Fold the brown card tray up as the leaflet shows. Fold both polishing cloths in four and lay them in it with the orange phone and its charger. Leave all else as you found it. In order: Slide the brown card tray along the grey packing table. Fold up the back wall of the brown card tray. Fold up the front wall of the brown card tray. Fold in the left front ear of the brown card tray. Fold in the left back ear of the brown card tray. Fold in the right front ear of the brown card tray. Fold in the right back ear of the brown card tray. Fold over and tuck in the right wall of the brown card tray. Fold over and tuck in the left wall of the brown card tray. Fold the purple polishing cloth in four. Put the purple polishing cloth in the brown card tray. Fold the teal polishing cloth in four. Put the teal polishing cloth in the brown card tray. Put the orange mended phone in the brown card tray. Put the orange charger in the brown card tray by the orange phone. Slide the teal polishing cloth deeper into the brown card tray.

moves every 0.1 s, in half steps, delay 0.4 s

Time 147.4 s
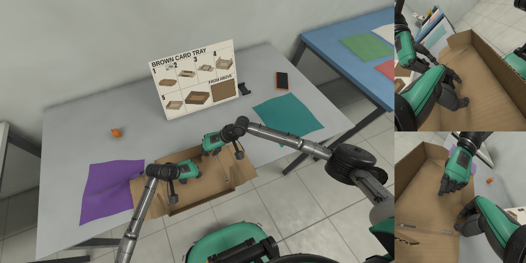C559 R508685338500600500400500493004t515534625i515560626m506544575r490540566l479539560e606628304 L485693314500600500408500460027t516482624i515425625m506456573r490460564l479461558e442641227

R533496504
R535496509
R537496509e531484497
R535494509
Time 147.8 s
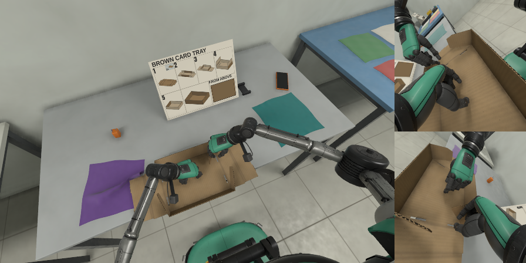C559 R516684335499600501400500494003t515534625i516559626m506544575r490540566l479539560e614627302 L485693314500600500408500460027t516482624i515425625m506456573r490460564l479461558e442641227

R535492509
R541492505498498506500
R547490500498494512500
R550488497498492516500
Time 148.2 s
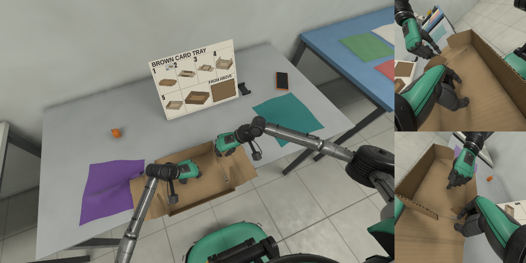C559 R524683337500600501400500493003t515534625i516559626m506544575r490540566l479539560e620625301 L485693314500600500408500460027t516482624i515425625m506456573r490460564l479461558e442641227

R551488495498492516500
R551488495496492516500
R551490495496492516500
R549500488496492518500
